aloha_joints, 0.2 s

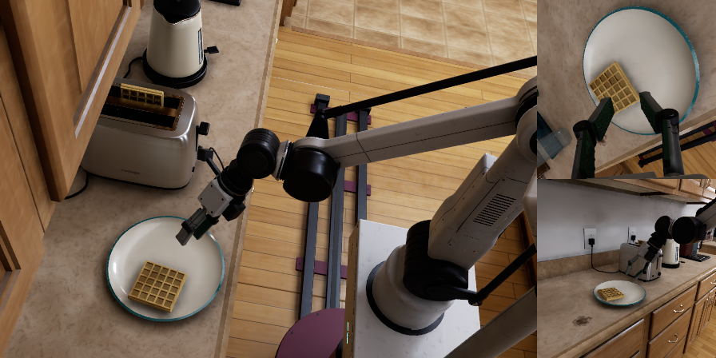R joints 6 0 131 22 68 29, 543 36 111, 41 31 -86, -51 -70 -49, 36. Torso joints 287. Camera 466 615 1130, -5 -60 -80, -98 -13 16
[0.098, 0.003, 2.281, 0.383, 1.186, 0.497, 0.29, 0.287]

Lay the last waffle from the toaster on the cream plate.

[0.173, -0.102, 2.125, 0.340, 1.145, 0.282, 0.29, 0.287]
